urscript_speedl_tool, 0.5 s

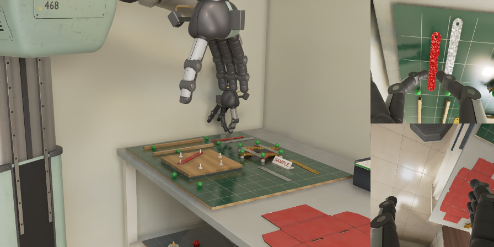R 46 129 795, 0 100 0, 59 0 81, 126, tips 0 -75 145, 23 74 147, 0 74 147, -23 74 147. L 164 433 1716, 0 100 0, 48 0 -88, 12, tips 0 16 145, 23 -103 129, 0 -14 147, -23 -102 129. Base. Camera 487, 0 24 97, 100 0 0

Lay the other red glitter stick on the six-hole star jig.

speedl(in_tool([0.000, 0.000, 0.000, 0.00, 0.00, 0.00]), a=5) # right
rq_move(0) # right
set_thumb([0.000, 0.000, 0.000]) # right
set_index([0.000, 0.000, 0.000]) # right
set_middle([0.000, 0.000, 0.000]) # right
set_ring([0.000, 0.000, 0.000]) # right
speedl(in_tool([-0.001, -0.001, 0.051, 0.00, 0.00, 0.00]), a=5) # left
rq_move(244) # left
set_thumb([0.000, -0.010, 0.000]) # left
set_index([0.000, 0.000, 0.000]) # left
set_middle([0.000, 0.010, 0.000]) # left
set_ring([0.000, 0.000, 0.000]) # left
set_base([0.000, 0.000, 0.000])
